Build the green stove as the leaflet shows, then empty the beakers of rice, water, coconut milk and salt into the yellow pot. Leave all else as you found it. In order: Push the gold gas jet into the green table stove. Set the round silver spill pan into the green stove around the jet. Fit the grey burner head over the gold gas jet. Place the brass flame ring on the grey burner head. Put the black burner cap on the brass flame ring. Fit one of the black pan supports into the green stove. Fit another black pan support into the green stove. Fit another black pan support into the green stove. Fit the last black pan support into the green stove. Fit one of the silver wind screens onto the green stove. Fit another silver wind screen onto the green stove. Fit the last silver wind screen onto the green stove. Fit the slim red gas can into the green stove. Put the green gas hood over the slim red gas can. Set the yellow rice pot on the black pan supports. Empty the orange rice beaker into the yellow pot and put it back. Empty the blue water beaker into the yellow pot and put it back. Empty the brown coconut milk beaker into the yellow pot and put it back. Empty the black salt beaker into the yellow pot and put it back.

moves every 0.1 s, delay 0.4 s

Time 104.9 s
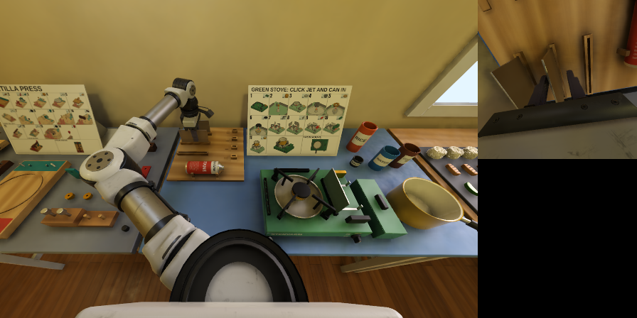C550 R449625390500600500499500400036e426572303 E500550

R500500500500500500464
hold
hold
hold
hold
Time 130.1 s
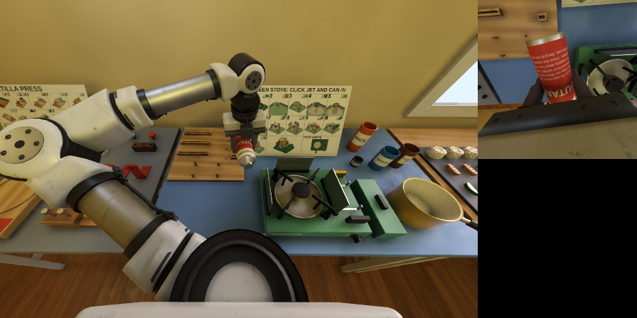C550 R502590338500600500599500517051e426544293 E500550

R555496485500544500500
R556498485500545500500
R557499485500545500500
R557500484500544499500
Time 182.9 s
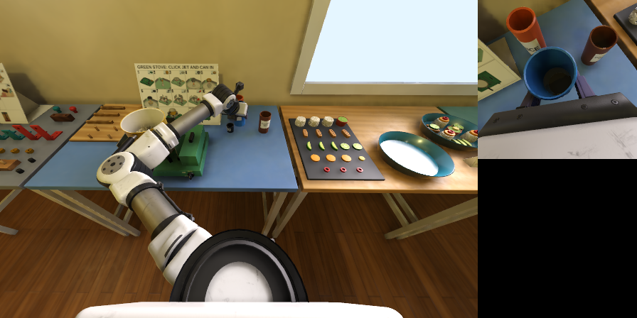C550 R497607410523576561596493473055e429579306 E500550

R458470472497487494500
R455477470498486494500
R453483468498486495500
R452490467498487495500
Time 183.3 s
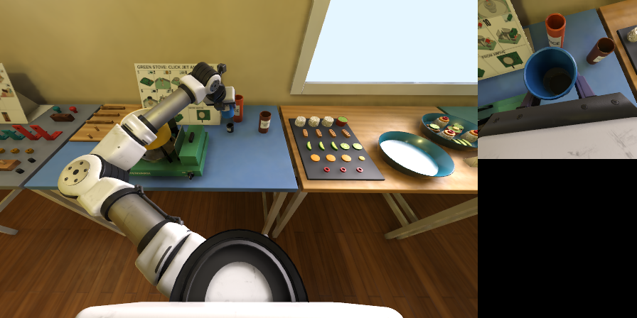C550 R483589400517577562599485492055e422570296 E500550

R451495467499488494500
R451498467499488494500
R452499467499488495500
R459499472499490496500
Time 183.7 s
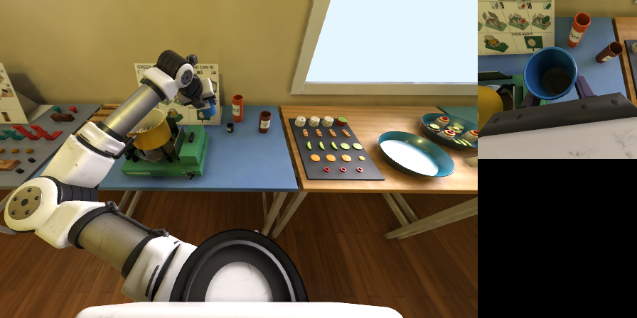C550 R464580387511578562597477512055e414567281 E500550

R468500478500492497500
R482500488500495498500
hold
hold
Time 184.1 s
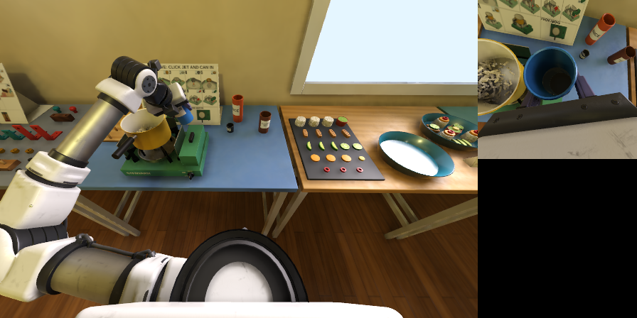C550 R444579373506578563591470528055e409570262 E500550

hold
R500500500
hold
hold
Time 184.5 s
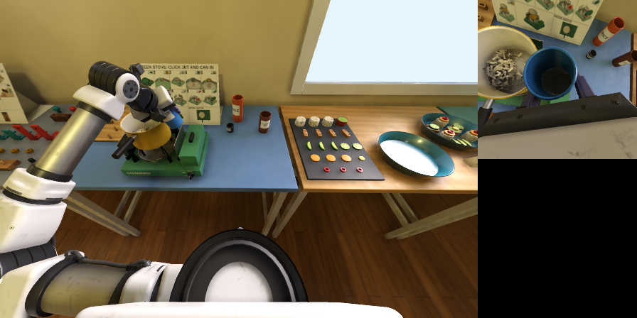C550 R438579369504578563588468534055e408572254 E500550

R498496500500500488500
R495492500500500477500
R493490500500500472500
R494490500500500473500
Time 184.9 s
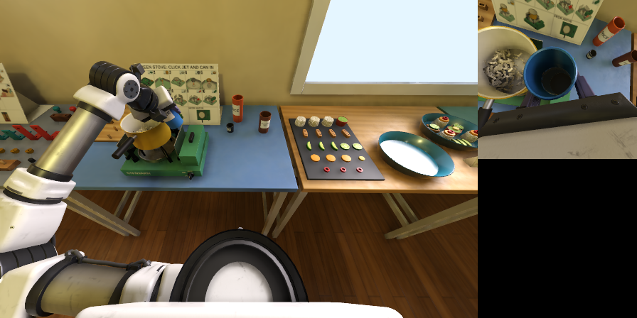C550 R438579369504578563588468534055e408572254 E500550

R495492500500500475500
R495493500500500478500
R495494500500500481500
R496495500499500484500
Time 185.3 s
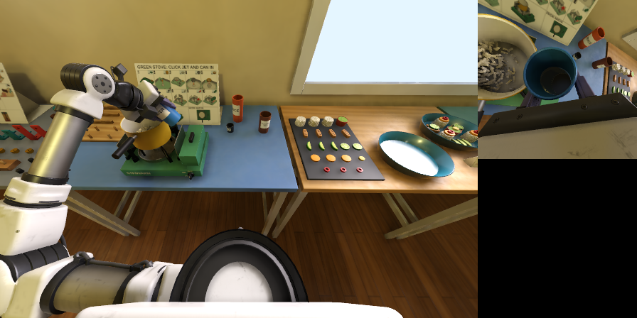C550 R436576369528572563574442534055e408579255 E500550

R497496500499500485500
R497496500500500485500
R497497500500500485500
R498497501500500485500
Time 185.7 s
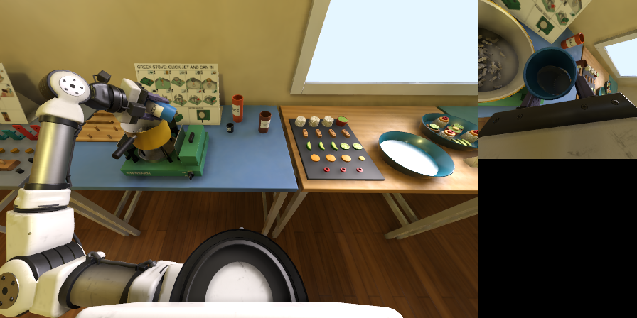C550 R434573369549560563553422534055e409587256 E500550

R499497500500500485500
R498497500500500485500
R497497500500500485500
R497498500500500485500
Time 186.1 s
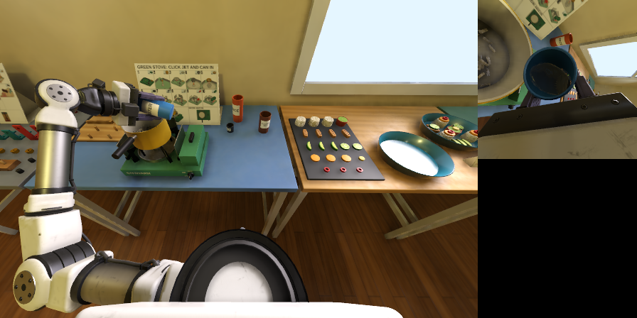C550 R432572369561549562535413534055e410592258 E500550

R497497500500500485500
R497496500500500485500
R496494500500500485500
R495494500500500485500
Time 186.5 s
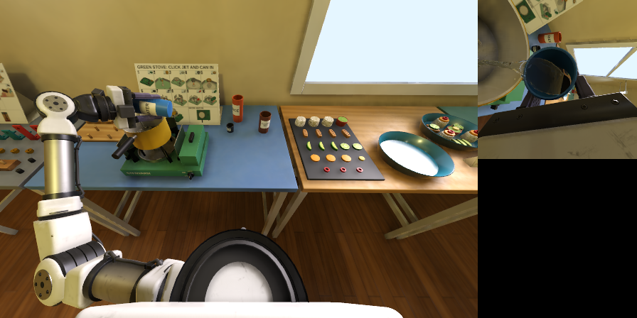C550 R432571369570534562515407534055e412598259 E500550

R495493500500500484500
R494492500500500484500
R493490500500500483500
R492490500500500481500
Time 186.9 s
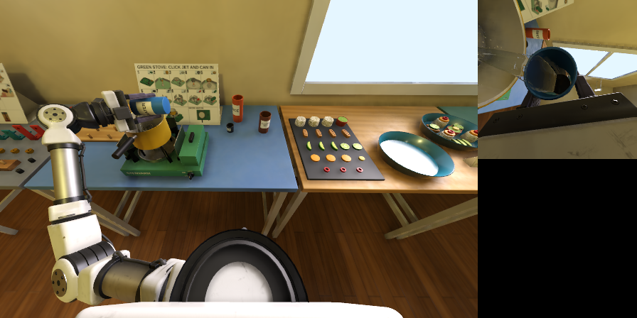C550 R430569369576518562494406534055e414604260 E500550

R491490501500500480500
R491491501500500482500
R494495500500500489500
hold
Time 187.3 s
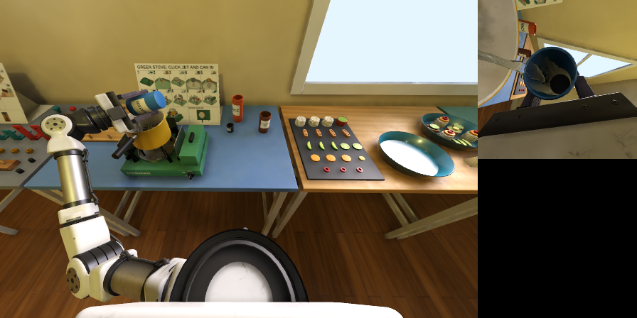C550 R427565369578499562471411535055e416609261 E500550

hold
hold
hold
hold
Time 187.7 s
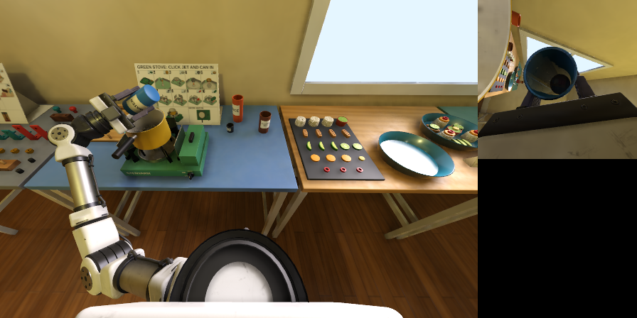C550 R424562369576482562453419535054e419614262 E500550

hold
hold
hold
R501500500500500501500
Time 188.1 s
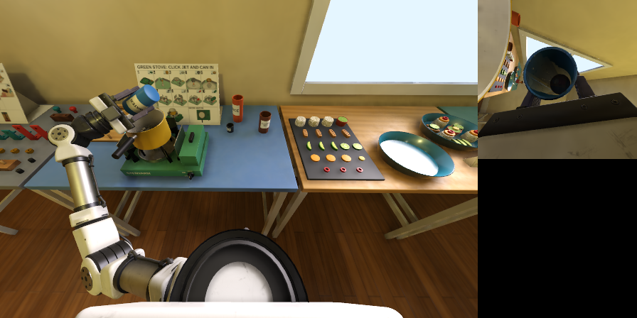C550 R424562369576483562453419535054e419614262 E500550

R505503500500500508500
R509508500500500517500
R513514500500500528500
R515518500500500536500
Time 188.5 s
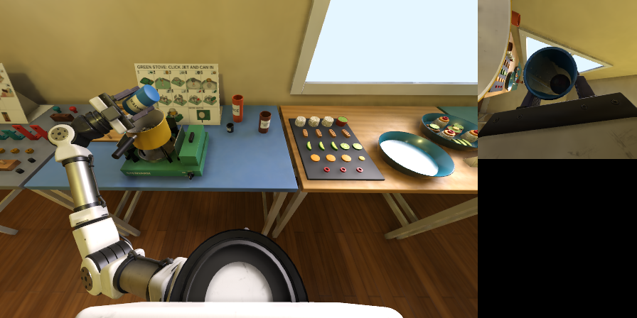C550 R424562369576483562453419535054e419614262 E500550

R514517500500500542500
R511514499500500544500
R509510499500500544500
R508509499501500544500
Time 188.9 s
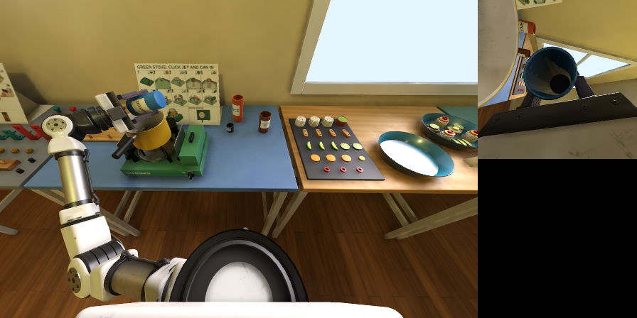C550 R428567369578506562480408534054e416609261 E500550

R508511500501500544500
R509513500500500544500e495464495
R509514499500500544500e497462496
R511513501501501542500
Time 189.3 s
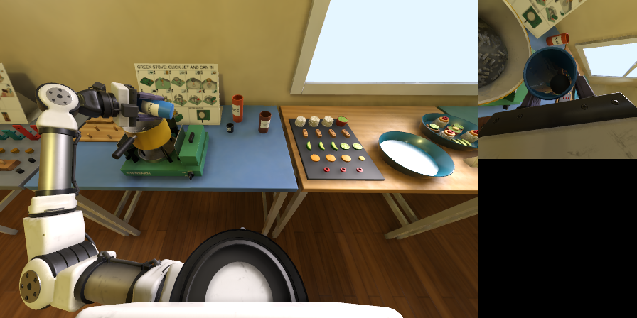C550 R433572369559551562538414534054e411594258 E500550

R520508510501504528500
R532503521501508513500
R544500531500511506500
R552500536501513505500
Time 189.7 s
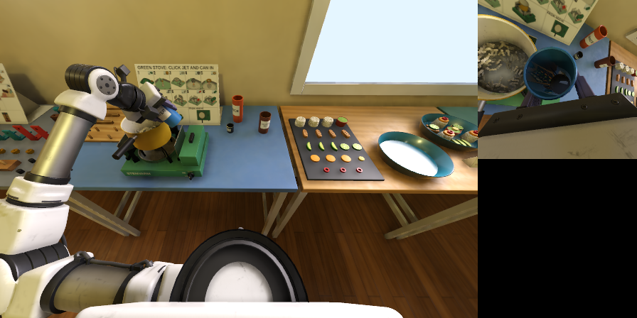C550 R437579369516576562583455534054e408579255 E500550

R556502538502514505500
R555507538502514506500
R554514537502515506500
R552521535502515506500
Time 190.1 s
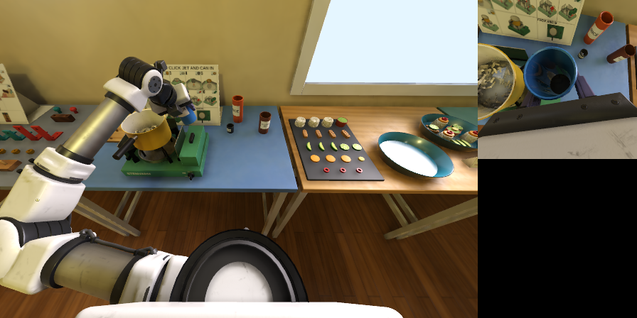C550 R452580379508578562594473522054e410570264 E500550

R549529533503515506500
R546536531504515506500
R542544528504515505500
R538549525504515505500
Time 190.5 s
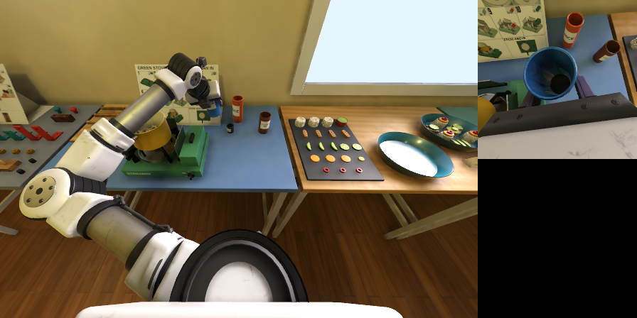C550 R475585395514578561598482501054e416567285 E500550

R535552523504515505500
R534552522504514505500
R530547520504512504500
R525540516503510503500
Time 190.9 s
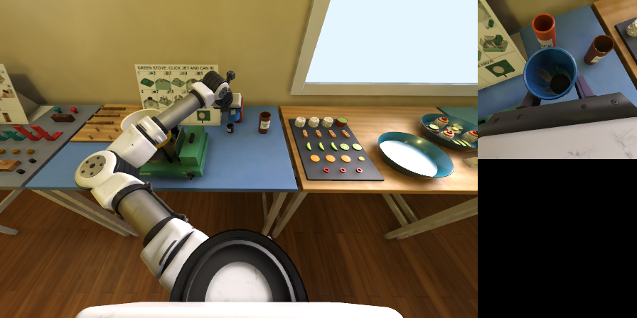C550 R493601408521576561597491479054e425572301 E500550

R514530509502506501500
R504521503
R499514500
R499510499
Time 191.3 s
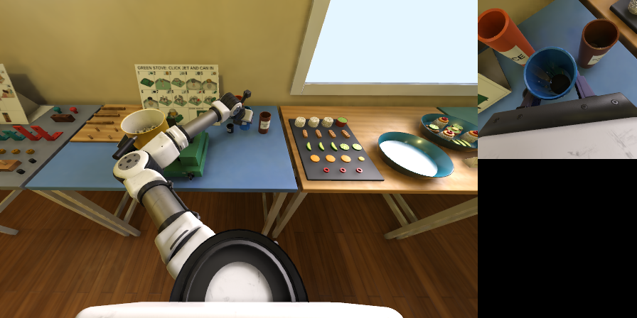C550 R507621417527575561592499460054e434582310 E500550

R500507499
hold
hold
R500501500500500500530
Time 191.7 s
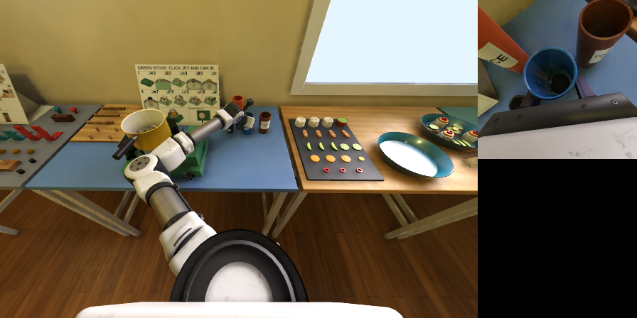C550 R509629418529574561590500457054e436588312 E500550

hold
hold
hold
hold
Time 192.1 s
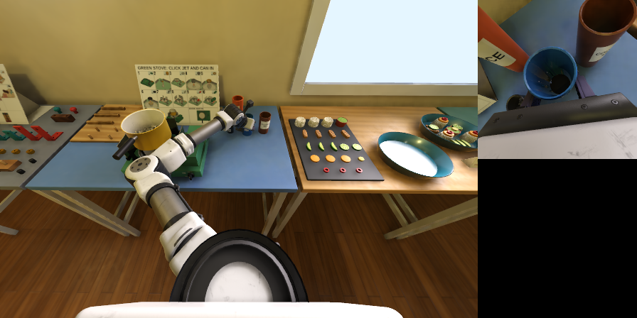C550 R509630418529574561590500457054e436589312 E500550

hold
hold
hold
hold
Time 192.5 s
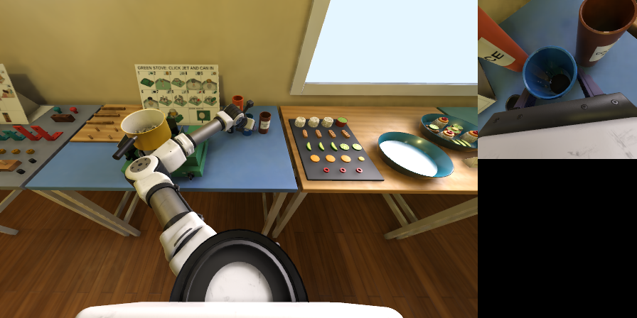C550 R509631418529574560590500457079e436589312 E500550

hold
R497491495
R495483490
R492476487
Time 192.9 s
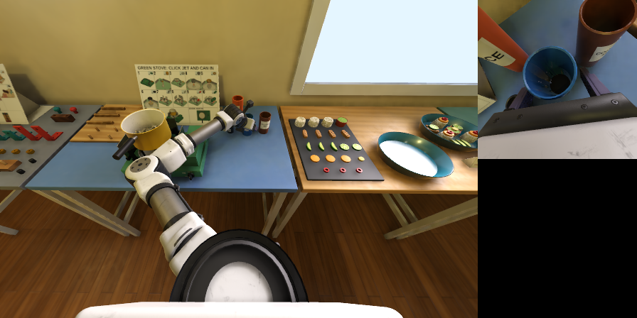C550 R509631418529574561590500457084e436589312 E500550

R494473486500498500500
R497467491501490499500
R504462498503481499500
R517461501506471499500
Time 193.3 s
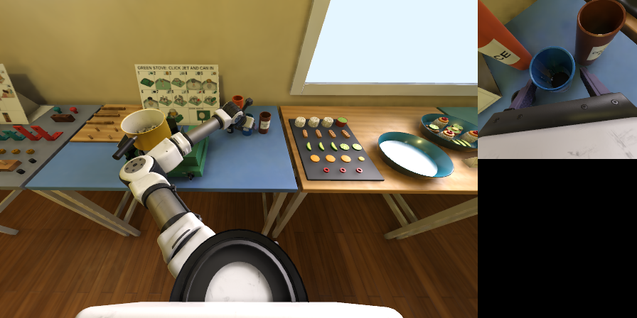C550 R508626416529574561590500457084e434587310 E500550

R531465500507465499500
R543478498508464499500
R550493496508465500500
R549511495507466502500e577495543
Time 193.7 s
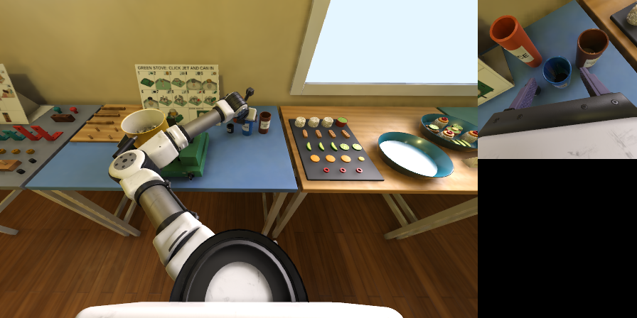C550 R508611413517572567597500475084e433581309 E500550

R543521495506468503500e578490534
R530524496505475503500
R517521496504483502500
R507514498502491501500
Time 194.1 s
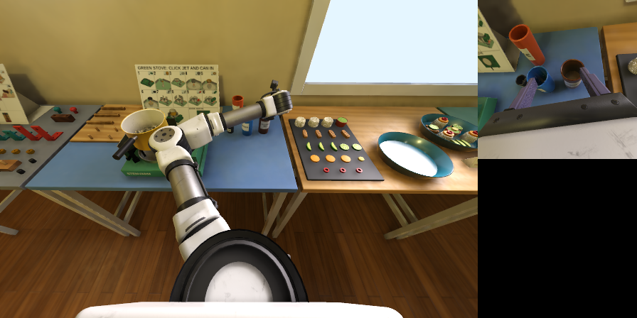C550 R526604411480564575597500526084e453574326 E500550

hold
R500500500
hold
R499503501
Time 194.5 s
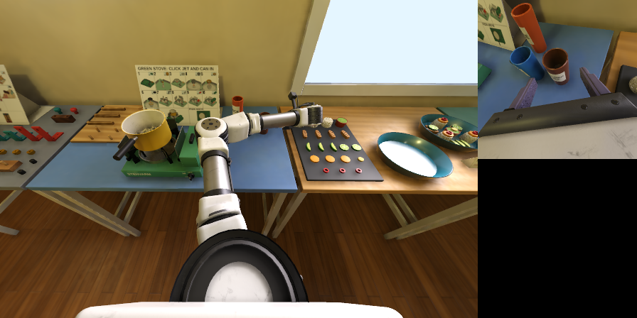C550 R537614410454557568583500556084e479575336 E500550

R495514507e499500500
R491526513
R488529518
R486526520e500494501
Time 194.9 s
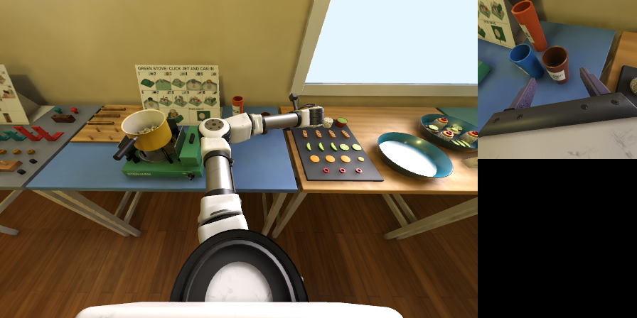C550 R537614410454557568582500557084e481576336 E500550

R486520520e500490500
R487515518
R493510511
R497504504
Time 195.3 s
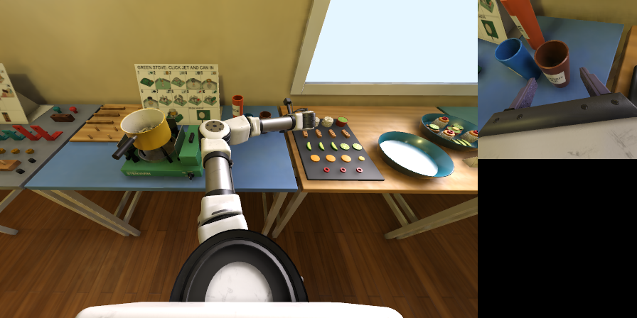C550 R533623416453557567582500557084e481577336 E500550

hold
hold
R500500500500500500493
hold
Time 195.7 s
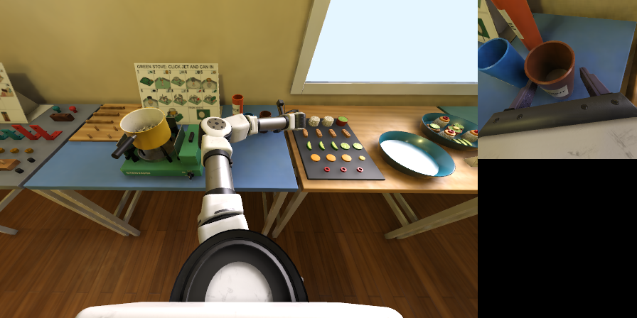C550 R529628422453557568582500557084e481575336 E500550

hold
R500500500500500500493
hold
R500500500500500500493
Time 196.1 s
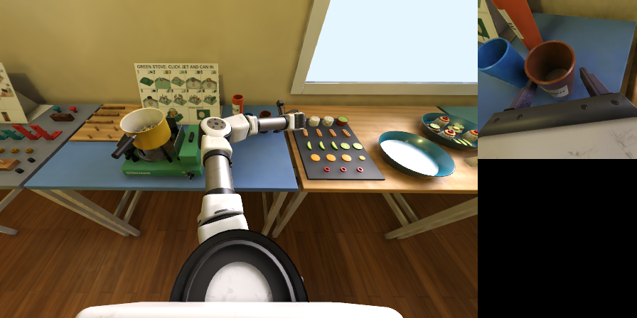C550 R529628422454557568582500557084e481575336 E500550

hold
R500500500500500500493
hold
R500500500500500500493
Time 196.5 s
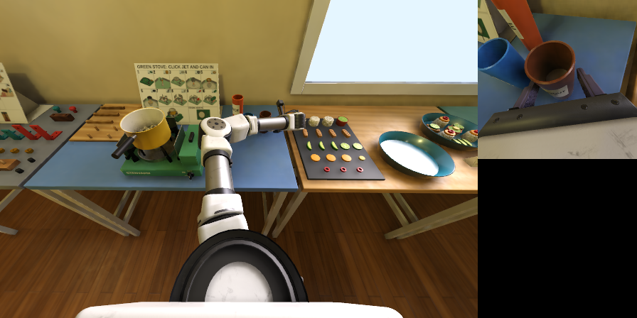C550 R529628422454557568582500557067e481575336 E500550

hold
R500500500500500500493
hold
hold
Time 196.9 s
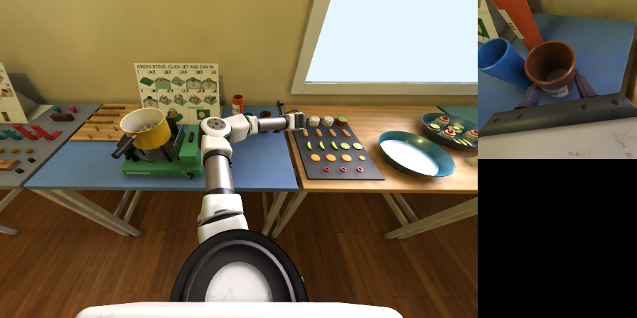C550 R529628422454557568582500557056e481575336 E500550

hold
hold
R500493500
R500484500
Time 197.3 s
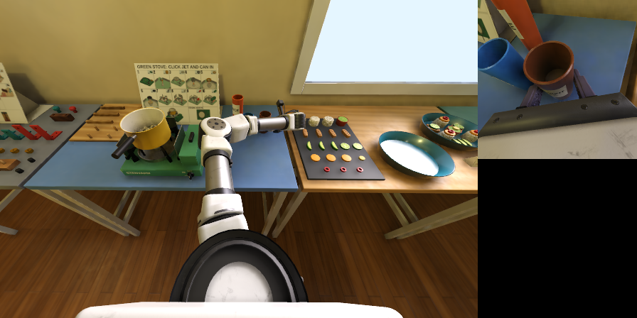C550 R529628422454557568582500557055e481575336 E500550

R500468500500498498500
R500456500501495497500
R499447500501494497500
R498445500501494497500
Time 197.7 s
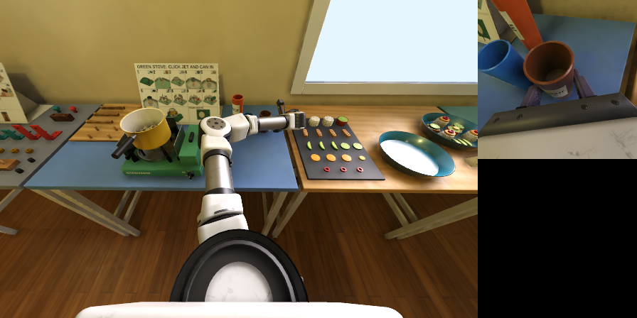C550 R529626422454557568583500557055e481574336 E500550

R493444499502494496500
R487446496502493496500
R476451493502492496500
R466458490502492496500
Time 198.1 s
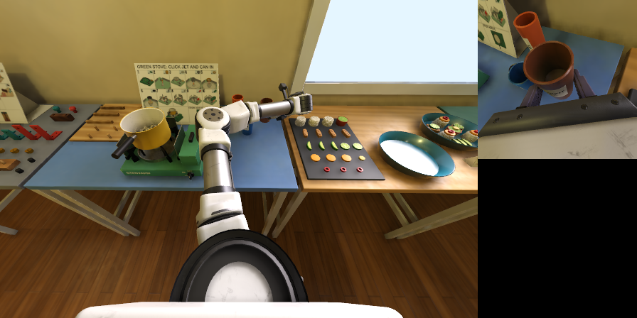C550 R529607421452559565579496562055e480567336 E500550

R457470487502493495500
R451480485502493496500
R447490483502493496500
R446496483502493497500
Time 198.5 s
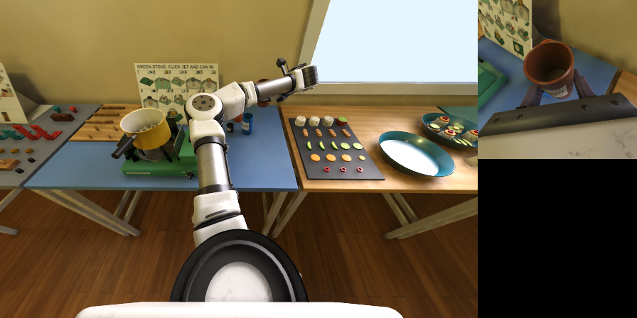C550 R521586419449560561571490569055e477556334 E500550

R446499483502494497500
R446500483502494497500
R446500483502494496500
R446500483502494497500
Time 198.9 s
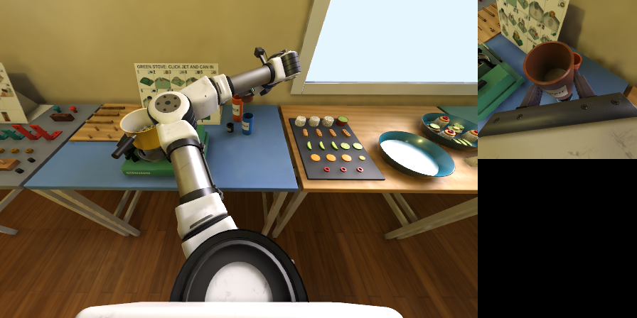C550 R501579412447562558564483575055e461552327 E500550

R446500483502494497500
R446500483502494497500
R446500483502494497500
R446499483502494497500
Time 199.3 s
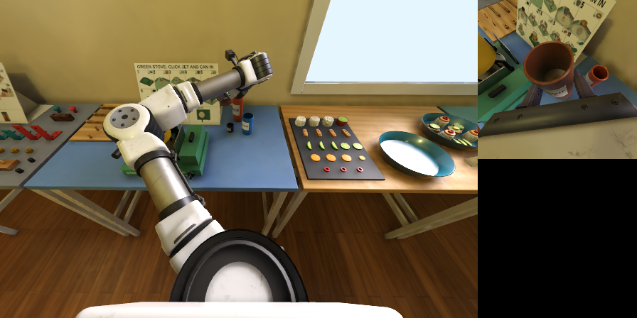C550 R478579405445562556556478580055e443553316 E500550

R446499483502494497500
R448500484502494498500
R455499486502495498500
R465500489502496498500
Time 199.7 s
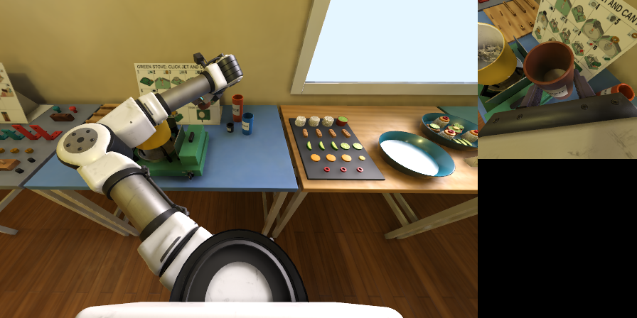C550 R455579398443563553548473584055e429555303 E500550

R480500493
hold
R500499500
hold
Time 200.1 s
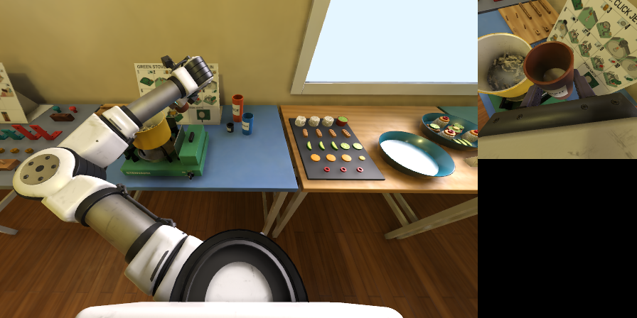C550 R434578392442564550540469586055e420558290 E500550

R500499500501500499500
R499496499508500492500
R498492497516500484500
R497490496519500480500
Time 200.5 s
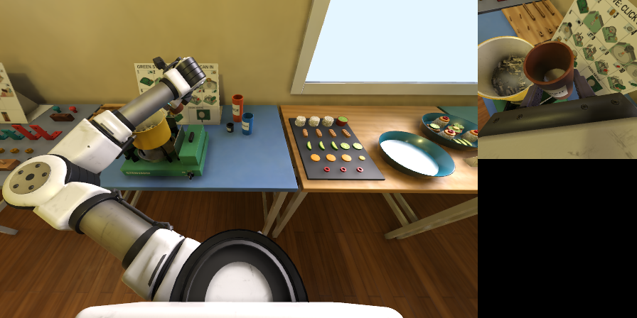C550 R431579390441564550539468586055e418559286 E500550

R496490496519500480500
R496492496518500482500
R496493496516500485500
R497494497513500487500
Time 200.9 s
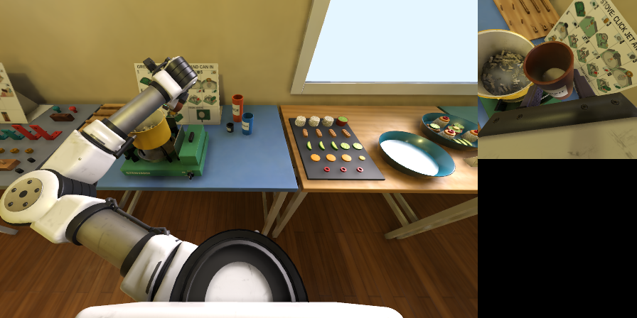C550 R431577390451564560533450580055e415563282 E500550

R497495497512500488500
R498496497511500489500
R497496497511500490500
R499496498510500489500
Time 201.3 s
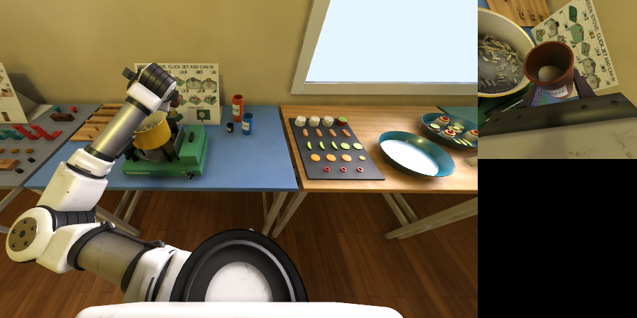C550 R429574388466557575517426565055e411577272 E500550

R499497499510500489500e502521490
R499497499511500489500
R499497498511500490500
R498498498511500490500
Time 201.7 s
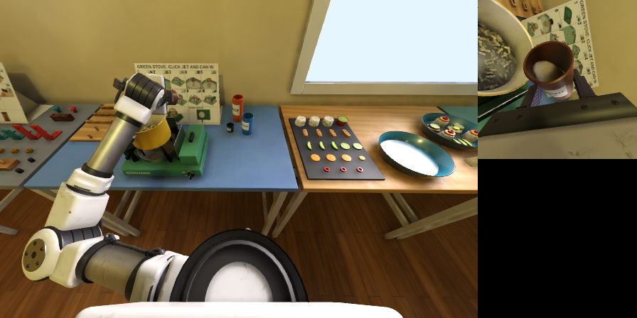C550 R428572387475549583504415552055e411587267 E500550

R498498498510500489500
R498498498510500489500
R497498497511500489500
R497497497511500490500
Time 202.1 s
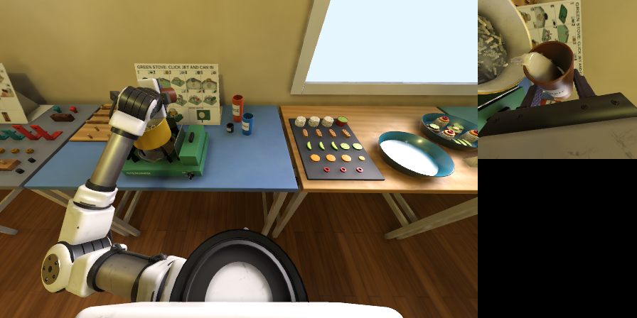C550 R427571386482539590490408538055e412598263 E500550

R497497496511500490500
R496497496511500489500e510523493
R495497496511500488500
R495495495512501488500
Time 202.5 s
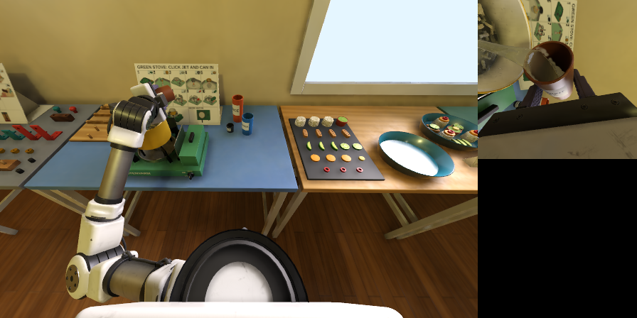C550 R426571386487527595475406523055e416609261 E500550

R495493494513500487500
R494493493514500486500
R494493494513500487500
R495496496508500492500
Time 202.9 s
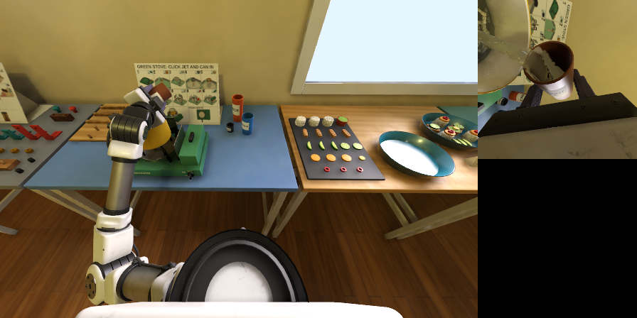C550 R424569384490513599459409508055e421619258 E500550

hold
hold
hold
hold
